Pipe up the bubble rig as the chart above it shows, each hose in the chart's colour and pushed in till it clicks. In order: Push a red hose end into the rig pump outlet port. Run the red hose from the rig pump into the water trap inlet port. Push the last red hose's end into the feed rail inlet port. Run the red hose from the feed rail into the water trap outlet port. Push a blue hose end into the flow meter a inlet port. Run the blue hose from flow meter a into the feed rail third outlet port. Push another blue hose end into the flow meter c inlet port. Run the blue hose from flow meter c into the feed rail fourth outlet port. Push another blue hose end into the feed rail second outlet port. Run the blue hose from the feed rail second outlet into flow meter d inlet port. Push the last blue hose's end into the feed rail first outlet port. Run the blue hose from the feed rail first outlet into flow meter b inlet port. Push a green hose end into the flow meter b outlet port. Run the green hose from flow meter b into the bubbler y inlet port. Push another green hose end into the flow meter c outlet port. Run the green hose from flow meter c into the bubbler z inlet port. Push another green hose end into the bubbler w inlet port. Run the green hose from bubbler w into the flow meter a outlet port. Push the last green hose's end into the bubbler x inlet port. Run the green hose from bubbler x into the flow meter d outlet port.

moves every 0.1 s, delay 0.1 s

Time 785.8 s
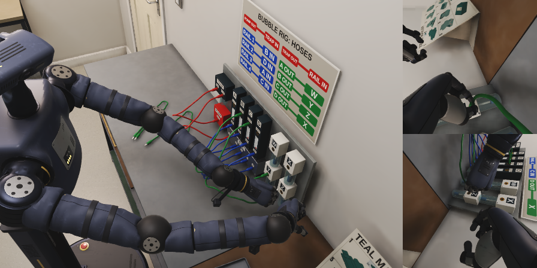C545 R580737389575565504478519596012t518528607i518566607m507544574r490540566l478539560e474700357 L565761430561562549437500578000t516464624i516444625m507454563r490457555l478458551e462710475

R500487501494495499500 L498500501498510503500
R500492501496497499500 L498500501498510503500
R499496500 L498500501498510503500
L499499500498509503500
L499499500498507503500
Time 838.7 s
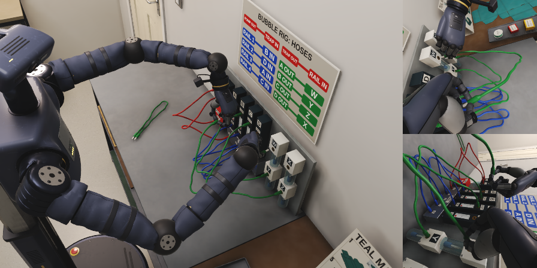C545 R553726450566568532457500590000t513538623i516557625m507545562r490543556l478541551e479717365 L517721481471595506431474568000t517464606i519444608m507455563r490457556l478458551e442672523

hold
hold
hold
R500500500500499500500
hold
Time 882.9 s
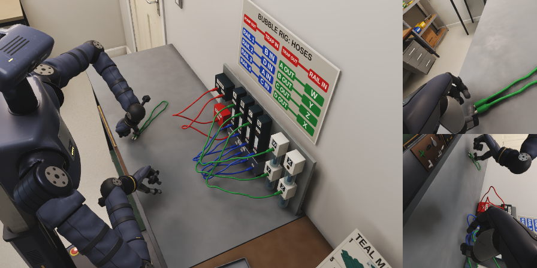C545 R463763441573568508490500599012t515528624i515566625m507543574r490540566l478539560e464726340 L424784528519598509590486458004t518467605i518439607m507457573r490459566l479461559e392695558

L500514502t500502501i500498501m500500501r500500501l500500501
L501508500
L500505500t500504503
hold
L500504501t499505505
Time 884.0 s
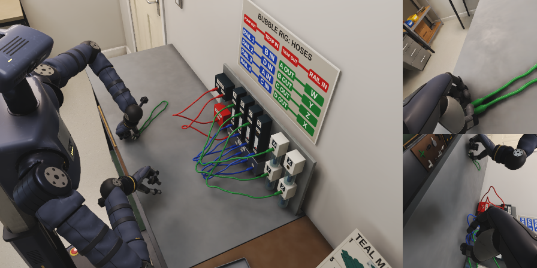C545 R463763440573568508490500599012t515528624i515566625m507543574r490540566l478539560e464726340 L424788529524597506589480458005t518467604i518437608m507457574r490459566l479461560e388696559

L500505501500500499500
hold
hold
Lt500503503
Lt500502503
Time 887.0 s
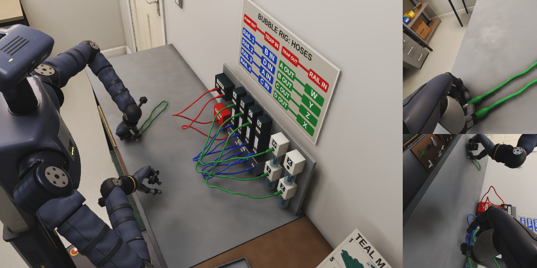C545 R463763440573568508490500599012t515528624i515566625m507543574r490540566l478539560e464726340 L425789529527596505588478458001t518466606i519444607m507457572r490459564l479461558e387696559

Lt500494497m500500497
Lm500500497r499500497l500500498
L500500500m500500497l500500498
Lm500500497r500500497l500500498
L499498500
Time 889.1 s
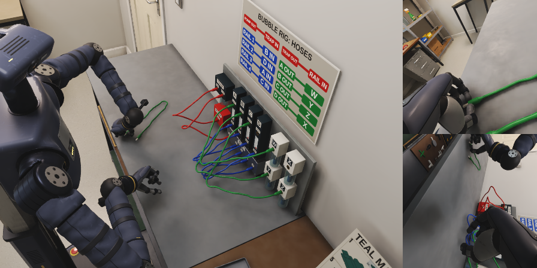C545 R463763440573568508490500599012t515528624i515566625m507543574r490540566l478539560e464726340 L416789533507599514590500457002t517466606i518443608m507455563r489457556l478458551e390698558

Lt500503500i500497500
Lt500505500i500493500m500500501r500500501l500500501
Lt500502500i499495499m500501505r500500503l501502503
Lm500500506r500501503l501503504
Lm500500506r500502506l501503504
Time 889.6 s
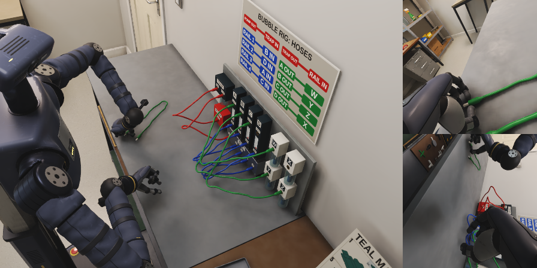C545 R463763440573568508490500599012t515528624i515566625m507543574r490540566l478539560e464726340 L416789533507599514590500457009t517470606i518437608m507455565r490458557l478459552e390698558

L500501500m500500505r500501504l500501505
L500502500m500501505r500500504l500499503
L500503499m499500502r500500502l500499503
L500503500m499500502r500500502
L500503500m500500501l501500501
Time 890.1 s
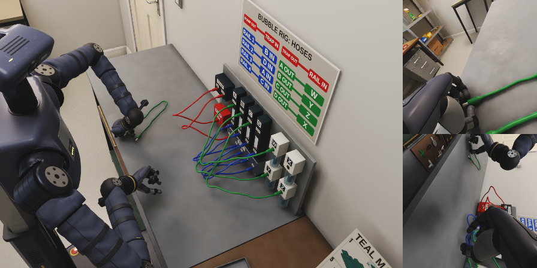C545 R463763440573568508490500599012t515528624i515566625m507543574r490540566l478539560e464726340 L416790533507599514590500457008t517469606i518437607m506456573r490459564l478461559e391698558

Lr500500501
Lr500501501
Li500500501
Lt500501501
Lt500496501i501504501
Li500505500
Lt500496500i500505500
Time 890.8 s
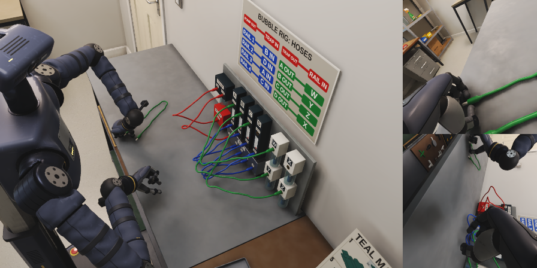C545 R463763440573568508490500599012t515528624i515566625m507543574r490540566l478539560e464726340 L416790533507599514590500457005t518468606i518439608m506456574r490460566l479461560e391698557

Li501505500
Lt500501500i500501500
Lt500500499i500502499
Lt500498498i500503498m500500497r500500497l500500497
Lt501496498i501504498l501500497
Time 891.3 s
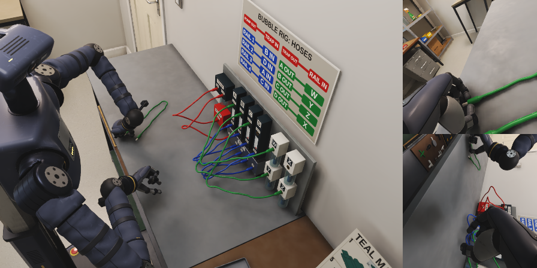C545 R463763440573568508490500599012t515528624i515566625m507543574r490540566l478539560e464726340 L416790533507599514590500457002t518466606i518443607m506456573r490460565l479461559e391698557

L500500500i501504498m500500497r500500497
Lt500495498i501505498m500500497r500500497l501499498
Lm500500497l500500498
Li501505498m500500497r500500497l500500498
Lm500500497r500499497l500500498
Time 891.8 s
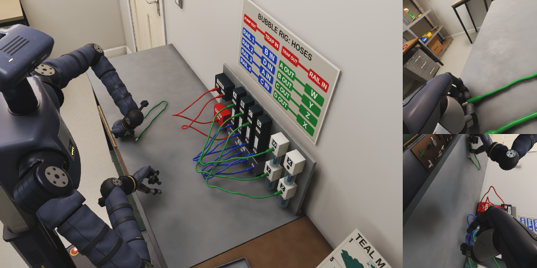C545 R463763440573568508490500599012t515528624i515566625m507543574r490540566l478539560e464726340 L416790533507599514590500457001t518465605i519443607m507456568r490460561l479460555e391698557

Lm500500497l500499498
L500497500
L500490500i500506498m500500497r500499498l500499498
L500485500
L500482500
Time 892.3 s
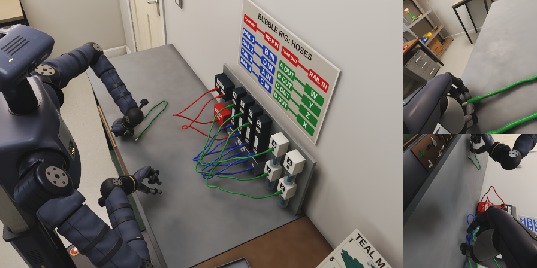C545 R463763441573568508490500599012t515528624i515566625m507543574r490540566l478539560e464726340 L416787533507599514590500457001t518465606i518444608m507456564r490459557l478459552e390698558

L499485500t501494498m500499499r500499499l500499499
hold
L500499500
hold
hold
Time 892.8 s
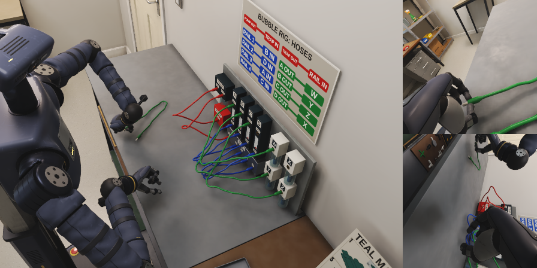C545 R463763440573568508490500599012t515528624i515566625m507543574r490540566l478539560e464726340 L416783533507599514590500457001t518465606i518444608m507455562r490458556l478458551e388695559

hold
L500500498500497500500t501491496i502509494m500500501l501500501
L500500496500494500500t502486492i503514490
L500500494500491500500t502485492
L500500492500489500500t502485492i503514491
L500500490500488500500r500499500l500500499
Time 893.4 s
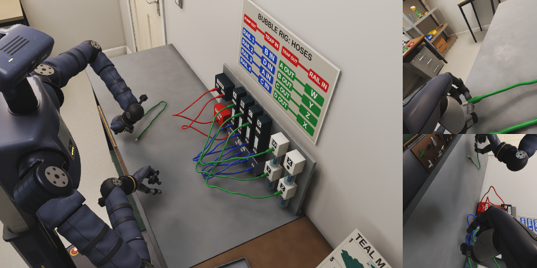C545 R463763440573568508490500599012t515528624i515566625m507543574r490540566l478539560e464726340 L416783531506599515593500464000t518465606i519444607m507455563r490458556l478458552e389696559

L500500490500487500500m500500499
L500500491500486500500
L500500490499486500500e504500499
L502500488499487500500
L503499487500487500500
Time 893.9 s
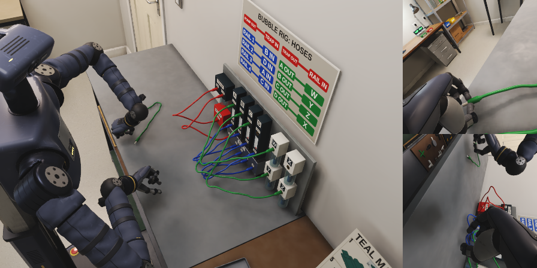C545 R463763440573568508490500599012t515528624i515566625m507543574r490540566l478539560e464726340 L416783526502599516599500488000t518464606i519444607m507455562r490457556l478458551e391697558

L505499484500487500500
L507500481500487500500
L510500477500487500500
L513499475500486500500
L516499471500486500500
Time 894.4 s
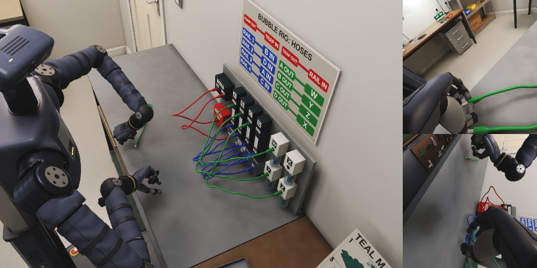C545 R463763440573568508490500599012t515528624i515566625m507543574r490540566l478539560e464726340 L419783517498599516599500512000t518464606i519444607m507455562r490457556l478458551e396700556

L517499469500487500500
L518499467499487500500
L518499468499487500500
L518499469500487500500e519506488
L518499470500486499500e518505488
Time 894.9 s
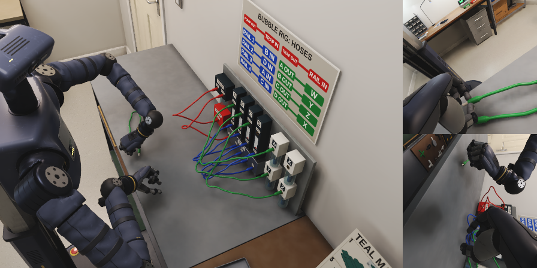C545 R463763440573568508490500599012t515528624i515566625m507543574r490540566l478539560e464726340 L428782500494599514593501537000t518464606i519444607m507455562r490457556l478458551e406705550

L518498472500486499500
L518498473500487500500
L518498476500487500500
L518497478499487500500
L517497480499487500500
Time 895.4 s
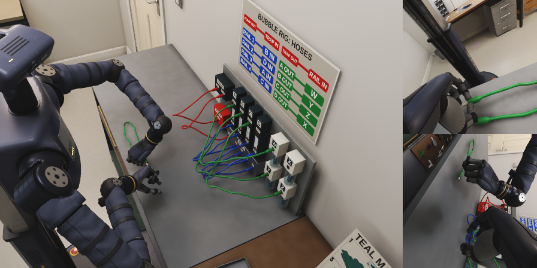C545 R463763440573568508490500599012t515528624i515566625m507543574r490540566l478539560e464726340 L438781485490599513581500559000t518464606i519444607m507455562r490457556l478458551e414709543

L518497483500486499500
L518496485500486499500
L518496486500487500500
L518496487500487500500
R499500500 L518496488500487500500e506498496
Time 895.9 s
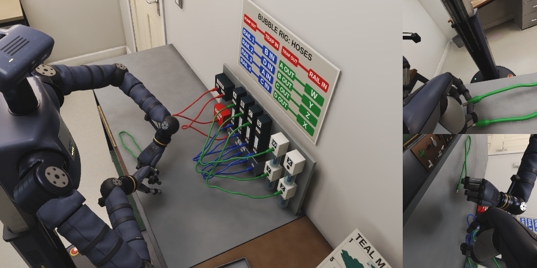C545 R463763441573568508490500599012t515528624i515566625m507543574r490540566l478539560e464726340 L448779476488599510564500577000t518464606i519444607m507455562r490457556l478458551e418711539

R495500503500503500500 L517496488500487500500
R489500507500505500500 L517496488500487499500
R482501514500509500500 L518496488500486499500
R478501520500512500500e488531545 L518495488500486500500
R480501528500513500500 L516495489500487500500
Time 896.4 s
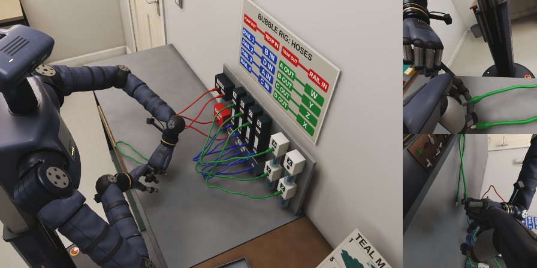C545 R459763443573568502497500600012t515528624i515566625m507543574r490540566l478539560e462733347 L458777469486599507543500590000t518464606i519444607m507455562r490457556l478458551e421711537

R485500533500513500500 L515496491500489499500
R490500535499512500500 L511498493499492499500
R494500534499511500500 L507498495499494500500
R497500526500508499500 L504499497500497500500
R499499517501505499500
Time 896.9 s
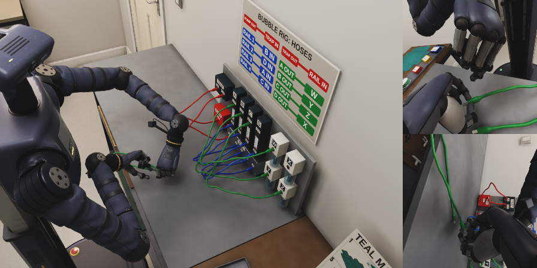C545 R452763459571568485520501598012t515528624i515566625m507543574r490540566l478539560e452746375 L464776465485599503525501597000t518464606i519444607m507455562r490457556l478458551e423711535

R500500507
R500500502
hold
hold
R503502502499500499500
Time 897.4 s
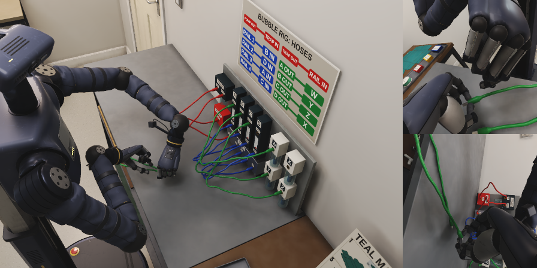C545 R451763464571568482525500597012t515528624i515566625m507543574r490540566l478539560e450747381 L465775465485599504525500597000t518464606i519444607m507455562r490457556l478458551e423711535

R508506504499500497500e505497503
R513510508499500495500e506496504
R516514509499500495500e504497504
R514515506499500496500e502498501
R511515502e502499497
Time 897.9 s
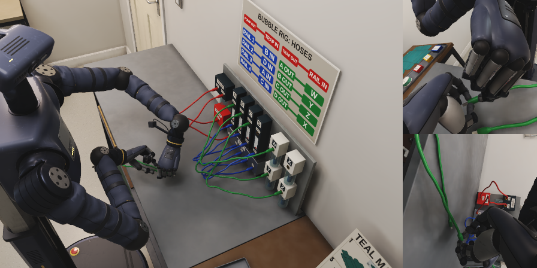C545 R457767467575563481525500597012t515528624i515566625m507543574r490540566l478539560e452745382 L465775465485599504525500597000t518464606i519444607m507455562r490457556l478458551e423711535

R508511500500500499500
R504507499
hold
R500501500
hold
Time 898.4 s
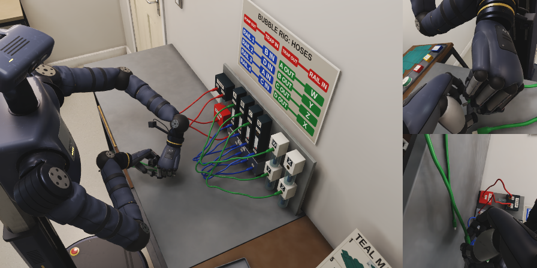C545 R460772467576562480525500597012t515528624i515566625m507543574r490540566l478539560e452745381 L465775465485599504525500597000t518464606i519444607m507455562r490457556l478458551e423711535

hold
Rt500504500i500497500
R500499499t500505500i500496500
Ri500496500
Rt499504500i500496500
Rt499504500i500496500
Rt499505500i500495500
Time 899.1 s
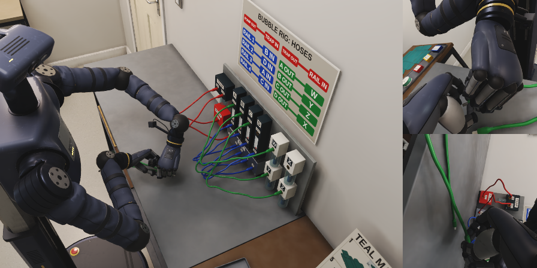C545 R460772467576562480525500597005t516533625i516561625m507543574r490540566l478539560e452745381 L465775465485599504525500597000t518464606i519444607m507455562r490457556l478458551e423711535

Rt499505500i500495500 Lt502487493i503513492r499500499
Rt499500500i501494500 Lt501491496i502509495
Rt500505498i501496498 Lt500494497i501507497
R500500500t500510497i502492497m500500498r500500498l501501498 Lt501493497
Rt500516495i502488495m500500497r500500497
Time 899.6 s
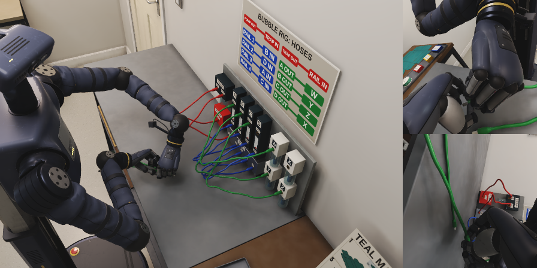C545 R460772467576562480525500597002t516534625i516558626m507544574r490540566l478539560e452745381 L465775465485599504525500597000t518465606i519444608m507455562r490457556l478458551e423711535

Rt501523491i503480491m500500497r500500497l501500497
Rt502528487i505473487m500500497r500500497l501500497
Rt502528487m500500497r500500497 Li502508496
Rm500500497r500500497l500500498
Rt502527488i505473487m500500497r500500497l500500498 Lt501490496i502509495
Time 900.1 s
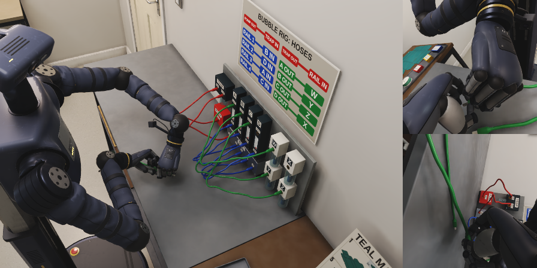C545 R460772467576562480525500597000t516537624i516557625m507544570r490540562l479539555e452745381 L465775465485599504525500597000t518465606i519444608m507455562r490457556l478458551e423711535

Rm500500497l500501498 Lt501489495i501510494
Rm500500497r500501497l500501498 Lt501491496i501509495
Lt500497499i500503499
Rm500500497l500501498 Lt500501500i500499500
Lt500502500i500498500
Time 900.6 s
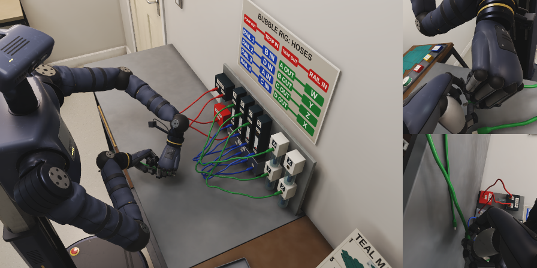C545 R460772467576562480525500597000t517537624i517557625m507544565r490541557l478541552e452745381 L465775465485599504525500597001t518466607i520444608m507455562r490457556l478458551e423711535

Rm500501498r500501499l500501499 Lt500503500i500497500
Lt500504500i500496500
Lt499508500i499490500m500501505r500502504l500502504
Rr499502499 Lt499507500i498490500m500502507r500501504l500501503
Lt499506500i498495500m500501508r500502507l501502506
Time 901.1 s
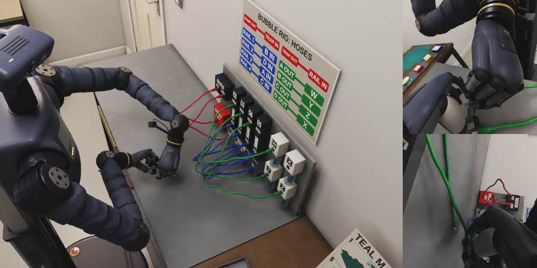C545 R460772467576562480525500597000t516538624i517557625m507545563r490542556l478542551e452745381 L465775465485599504525500597009t518471606i520438608m507455564r490458557l478459552e423711535

Lt500499500i499500500m500500506l501500503
Lt500497500m500500504r500500503l500500503
Lt500496500m500500503r500500502l500500502
Lr500500502
hold
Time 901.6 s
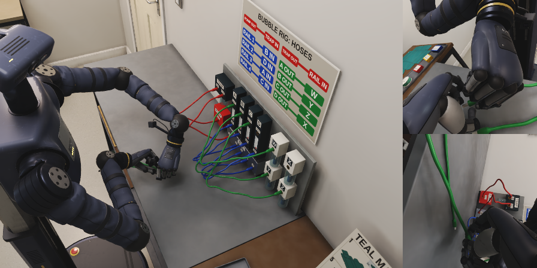C545 R460772467576562480525500597000t515538624i517557625m507545563r489543556l478542551e452745381 L465776465485599504525500597013t517473607i518434608m507457573r490459564l478460558e423711535

L500499500r500500501l501500501
Rt505526488 L501494499
L504487499
L508479501l500501501
L511475506
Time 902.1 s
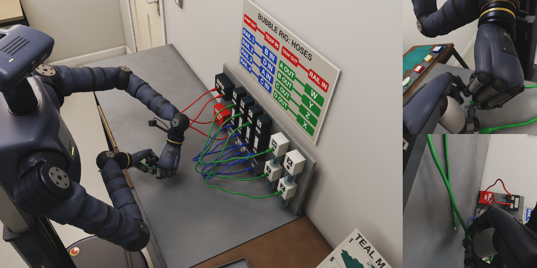C545 R460772467576562480525500597000t515538624i517557626m507545563r489543556l478542551e452745381 L466773465485599504525500597011t517472607i518434608m507457574r490459566l479460559e424710535

L513484517e503488504
R500501499 L514497528e500491505
R501505497500501500500 L513504531
R502510492500502501500 L512504529
R503515483500503502500 L509503522
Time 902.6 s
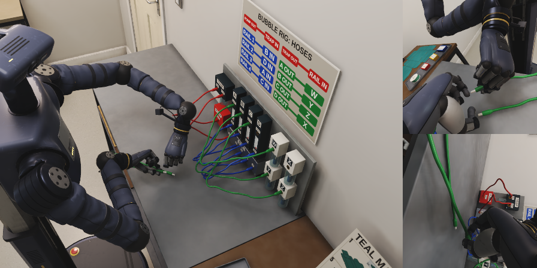C545 R460773466576562480526500597000t515538624i517557626m507545563r489543556l478542551e452745380 L472767475485599503525500597011t517472607i518434608m507457574r490460566l478461560e424706537

R505517475501505502500 L506502514
R507512469501506503500 L503501506
R508506466501506503500e503497471
R509502467501506503500e504495472
R508501470501506503500t506526488i505472486e502495474
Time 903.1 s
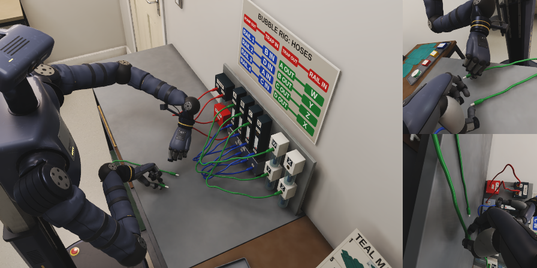C545 R463780453571565474534500594000t516538624i517557626m507545563r489543556l478542551e452746368 L475768482485599503525500597011t517472607i518434608m507457574r490460566l478461560e424705537

R506501477501505502500e500497480
R503501485501504501500e500498487
R501500493500502501500
Rt502526488
R500500500
